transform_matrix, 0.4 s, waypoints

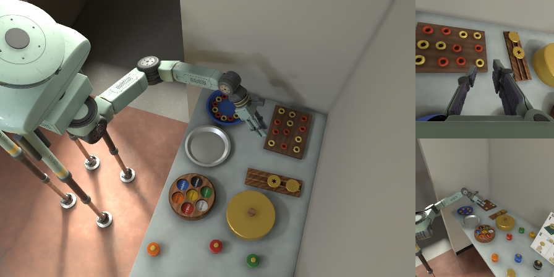R 812 310 102, 68 -16 -71, 2 -97 23, 33. Base. Camera 883 -435 1473, -17 41 -90, 92 39 1
matrix: 0.732 0.015 0.682 0.812 0.168 -0.973 -0.158 0.310 0.661 0.230 -0.714 0.102; gripper: 0.033
base: 0.000 0.000 0.000

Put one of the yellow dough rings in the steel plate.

matrix: 0.732 0.015 0.681 0.857 0.167 -0.973 -0.159 0.311 0.661 0.230 -0.715 0.062
